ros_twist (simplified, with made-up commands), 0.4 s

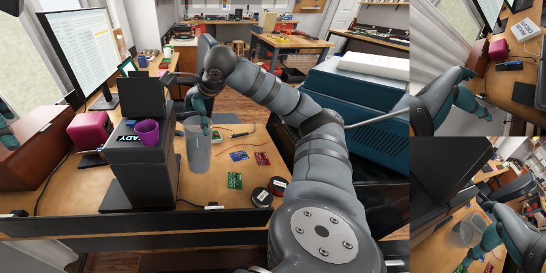R 421 -364 211, 0 0 -100, 91 -42 0, 96, tips 15 -27 114, 21 119 116, 4 120 117, -13 120 114, -29 117 92. L 512 -5 335, 0 0 -100, -100 0 0, 96, tips 15 12 123, 21 -106 124, 4 -106 125, -13 -107 122, -28 -104 102. Camera 113 -66 501, 52 -57 -64, -74 -68 0

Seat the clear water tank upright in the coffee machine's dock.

right_twist: {linear: {x: -0.003, y: 0.002, z: -0.059}, angular: {x: 0.00, y: 0.00, z: -0.01}}
right_gripper: {position: 0.096}
right_thumb: {thumb_x: 0.000, thumb_y: 0.013, thumb_z: 0.006}
right_index: {index_x: 0.000, index_y: -0.028, index_z: 0.015}
right_middle: {middle_x: 0.000, middle_y: -0.032, middle_z: 0.012}
right_ring: {ring_x: 0.000, ring_y: -0.031, ring_z: 0.012}
right_little: {little_x: 0.000, little_y: -0.031, little_z: 0.021}
left_twist: {linear: {x: -0.122, y: 0.081, z: 0.153}, angular: {x: -0.01, y: 0.02, z: 0.04}}
left_gripper: {position: 0.096}
left_thumb: {thumb_x: 0.000, thumb_y: 0.000, thumb_z: 0.000}
left_index: {index_x: 0.000, index_y: 0.000, index_z: 0.000}
left_middle: {middle_x: 0.000, middle_y: 0.000, middle_z: 0.000}
left_ring: {ring_x: 0.000, ring_y: 0.000, ring_z: 0.000}
left_little: {little_x: 0.000, little_y: 0.000, little_z: 0.000}
